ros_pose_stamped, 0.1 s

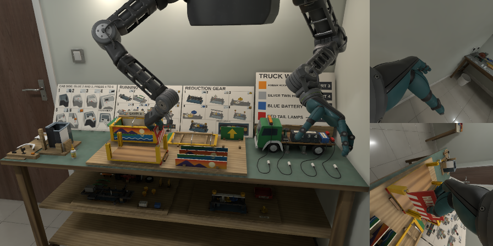R 141 -280 174, -66 -13 -74, 38 -91 -18, 0, tips 15 40 124, 24 54 125, 6 54 125, -10 43 56. L 323 398 325, 74 -8 -67, -1 -99 12, 96, tips 15 12 123, 21 -106 124, 4 -106 125, -13 -107 122. Base. Camera 1062 425 642, -80 -49 -36, -51 86 -3
right_pose: {position: {x: 0.1413, y: -0.2796, z: 0.1739}, orientation: {x: -0.907, y: -0.217, z: 0.361, w: 0.014}}
right_gripper: {position: 0.0000}
right_thumb: {thumb_x: 0.0150, thumb_y: 0.0405, thumb_z: 0.1243}
right_index: {index_x: 0.0242, index_y: 0.0539, index_z: 0.1255}
right_middle: {middle_x: 0.0055, middle_y: 0.0544, middle_z: 0.1249}
right_ring: {ring_x: -0.0101, ring_y: 0.0433, ring_z: 0.0559}
left_pose: {position: {x: 0.3227, y: 0.3979, z: 0.3255}, orientation: {x: 0.914, y: 0.022, z: 0.401, w: 0.056}}
left_gripper: {position: 0.0960}
left_thumb: {thumb_x: 0.0150, thumb_y: 0.0120, thumb_z: 0.1231}
left_index: {index_x: 0.0211, index_y: -0.1057, index_z: 0.1242}
left_middle: {middle_x: 0.0040, middle_y: -0.1062, middle_z: 0.1253}
left_ring: {ring_x: -0.0126, ring_y: -0.1069, ring_z: 0.1215}
base: {forward: 0.0000, left: 0.0000, turn_left: 0.000}

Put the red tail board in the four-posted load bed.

right_pose: {position: {x: 0.1392, y: -0.2801, z: 0.1725}, orientation: {x: -0.907, y: -0.213, z: 0.364, w: 0.010}}
right_gripper: {position: 0.0005}
right_thumb: {thumb_x: 0.0179, thumb_y: 0.0597, thumb_z: 0.1170}
right_index: {index_x: 0.0214, index_y: 0.0430, index_z: 0.1212}
right_middle: {middle_x: 0.0052, middle_y: 0.0454, middle_z: 0.1203}
right_ring: {ring_x: -0.0101, ring_y: 0.0430, ring_z: 0.0559}
base: {forward: 0.0001, left: -0.0001, turn_left: 0.000}
